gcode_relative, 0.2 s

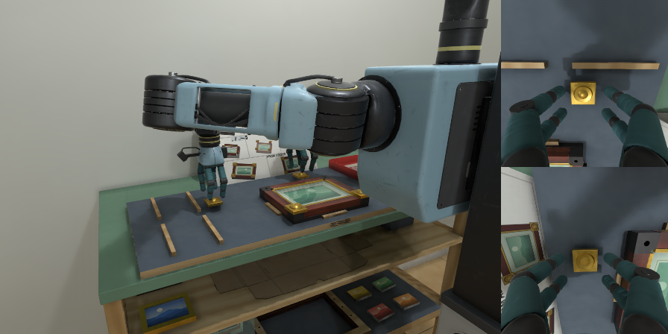R 596 -55 71, 0 0 -100, -100 1 0, 53, tips 18 -35 131, 19 34 131, -19 34 131, -19 -34 131. L 521 297 70, 0 0 -100, 100 0 0, 53, tips 19 35 131, 19 -34 131, -19 -34 131, -19 34 131. Base. Camera -313 543 416, 87 -38 -31, -41 -91 -2

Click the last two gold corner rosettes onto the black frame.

T1 G91 G1 X-0.9 Y0.3 Z-7.0 A0.0 B0.0 C0.0 S53.8
T2 G91 G1 X-0.3 Y0.5 Z-6.7
